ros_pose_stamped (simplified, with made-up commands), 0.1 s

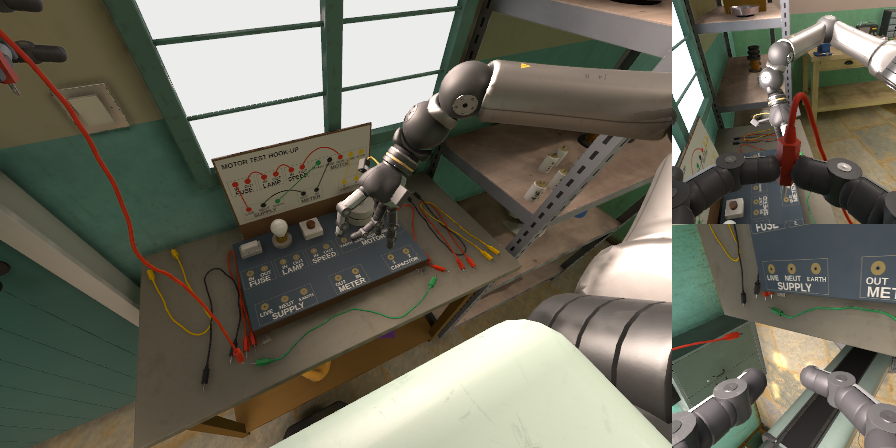R 414 -191 258, -14 65 -75, -6 -76 -65, 22, tips 0 -21 145, 23 102 129, 0 19 147, -23 102 129. L 466 125 580, -13 -96 -23, -98 16 -12, 5, tips 0 13 129, 23 -78 145, 0 -9 131, -23 -78 145. Base. Head -24 49. Camera 126 -32 663, 60 -27 -76, -41 -91 0
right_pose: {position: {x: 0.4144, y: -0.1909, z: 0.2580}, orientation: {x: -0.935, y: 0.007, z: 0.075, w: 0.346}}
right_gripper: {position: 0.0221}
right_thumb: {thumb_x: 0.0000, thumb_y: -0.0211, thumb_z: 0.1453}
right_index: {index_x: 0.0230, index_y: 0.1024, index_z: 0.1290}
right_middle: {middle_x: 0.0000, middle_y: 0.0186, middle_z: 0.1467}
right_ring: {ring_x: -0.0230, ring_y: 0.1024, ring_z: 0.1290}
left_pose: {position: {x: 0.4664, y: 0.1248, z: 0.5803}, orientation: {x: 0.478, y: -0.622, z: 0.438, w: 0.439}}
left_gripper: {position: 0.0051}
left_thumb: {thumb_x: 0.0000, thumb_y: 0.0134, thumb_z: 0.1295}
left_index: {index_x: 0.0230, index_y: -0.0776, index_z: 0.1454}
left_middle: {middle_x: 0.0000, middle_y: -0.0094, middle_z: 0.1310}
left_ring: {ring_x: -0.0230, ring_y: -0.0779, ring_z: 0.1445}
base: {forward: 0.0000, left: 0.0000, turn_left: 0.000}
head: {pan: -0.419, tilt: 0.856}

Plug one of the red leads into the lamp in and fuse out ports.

right_pose: {position: {x: 0.4143, y: -0.1911, z: 0.2581}, orientation: {x: -0.935, y: 0.007, z: 0.075, w: 0.346}}
right_gripper: {position: 0.0222}
right_thumb: {thumb_x: 0.0000, thumb_y: -0.0212, thumb_z: 0.1453}
right_index: {index_x: 0.0230, index_y: 0.1020, index_z: 0.1294}
right_middle: {middle_x: 0.0000, middle_y: 0.0190, middle_z: 0.1468}
right_ring: {ring_x: -0.0230, ring_y: 0.1020, ring_z: 0.1294}
left_pose: {position: {x: 0.4664, y: 0.1248, z: 0.5804}, orientation: {x: 0.478, y: -0.622, z: 0.438, w: 0.439}}
left_gripper: {position: 0.0000}
left_thumb: {thumb_x: 0.0000, thumb_y: -0.0019, thumb_z: 0.1204}
left_index: {index_x: 0.0230, index_y: -0.0775, index_z: 0.1454}
left_middle: {middle_x: 0.0000, middle_y: 0.0170, middle_z: 0.1072}
left_ring: {ring_x: -0.0230, ring_y: -0.0781, ring_z: 0.1444}
base: {forward: 0.0000, left: 0.0002, turn_left: 0.000}
